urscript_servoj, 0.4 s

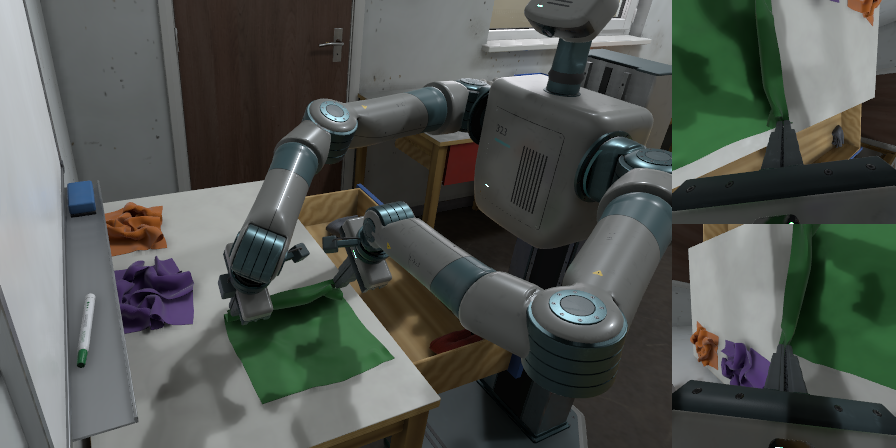R joints 94 -9 -114 48 -91 104 -125, 712 -49 841, -1 -58 -82, 1 82 -58, 2. L joints 84 31 -93 120 83 -52 89, 493 -49 844, 0 -58 -81, 0 -81 58, 1. Torso joints 603. Base. Camera 911 714 1469, -40 -77 -49, -90 44 5
servoj([1.6370, -0.1497, -1.9835, 0.8408, -1.5897, 1.8095, -2.1899]) # right
rq_move(250) # right
servoj([1.4703, 0.5484, -1.6283, 2.0995, 1.4459, -0.9011, 1.5527]) # left
rq_move(252) # left
set_torso([0.603])
set_base([0.000, 0.000, 0.0000])

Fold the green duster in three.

servoj([1.5405, -0.2982, -2.0505, 0.6024, -1.6420, 1.8181, -2.2691]) # right
rq_move(255) # right
servoj([1.3651, 0.6438, -1.6393, 2.1035, 1.4150, -0.7990, 1.4369]) # left
rq_move(255) # left
set_base([0.000, 0.000, 0.0007])
